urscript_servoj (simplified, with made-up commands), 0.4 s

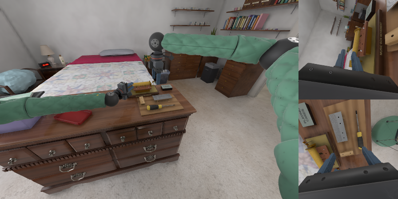R joints 109 39 -96 106 106 -92 -31, 728 -108 192, 0 0 -100, -99 -14 0, 82. L joints 85 49 -98 120 -16 -40 13, 815 56 113, 84 -54 -3, -4 -1 -100, 20. Torso joints 449. Base. Head -6 35. Camera 143 -8 461, 81 -8 -58, -10 -100 0
right: servoj([1.9061, 0.6744, -1.6752, 1.8470, 1.8454, -1.6037, -0.5474])
right: rq_move(64)
left: servoj([1.4916, 0.8545, -1.7104, 2.1015, -0.2833, -0.6985, 0.2236])
left: rq_move(208)
set_torso([0.449])
set_base([0.000, 0.000, 0.0000])
set_head([-0.0980, 0.6193])

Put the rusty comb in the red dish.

right: servoj([1.9054, 0.6745, -1.6757, 1.8476, 1.8446, -1.6029, -0.5471])
left: servoj([1.3794, 0.8615, -1.6800, 2.0537, -0.4345, -0.5878, 0.2889])
set_torso([0.450])
set_base([0.000, 0.000, 0.0004])
